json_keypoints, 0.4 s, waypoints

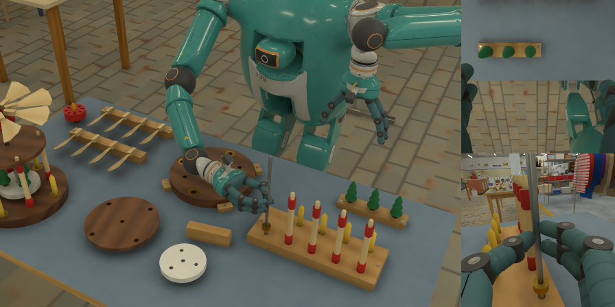R 583 213 883, 19 98 0, 98 -19 0, 3, tips 0 -11 145, 12 9 147, -12 9 147. L 372 331 1021, 0 0 -100, 0 -100 0, 126, tips 0 75 145, 12 -74 147, -12 -74 147. Base. Camera 1414 643 1709, -68 -43 -59, -53 85 0
{"right": {"points": [560.3, 94.8, 882.6, 572.0, 214.8, 882.8, 594.6, 210.4, 882.8], "thumb": [0.0, -11.4, 145.2], "index": [11.5, 8.5, 146.7], "middle": [-11.5, 8.9, 146.8]}, "left": {"points": [372.3, 331.1, 1141.4, 372.4, 257.7, 1021.6, 372.4, 403.8, 1021.2], "thumb": [0.0, 75.1, 145.4], "index": [11.5, -74.0, 146.5], "middle": [-11.5, -74.1, 146.5]}, "base": [0.0, 0.0, 0.000]}

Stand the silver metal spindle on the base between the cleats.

{"right": {"points": [519.8, -25.1, 943.3, 512.2, 95.1, 942.1, 532.2, 94.7, 942.1], "thumb": [0.0, -2.9, 141.7], "index": [11.5, 1.7, 143.8], "middle": [-11.5, 2.5, 144.4]}, "left": {"points": [372.1, 330.9, 1141.4, 372.2, 257.5, 1021.6, 372.2, 403.6, 1021.2]}, "base": [0.0, 0.1, 0.000]}
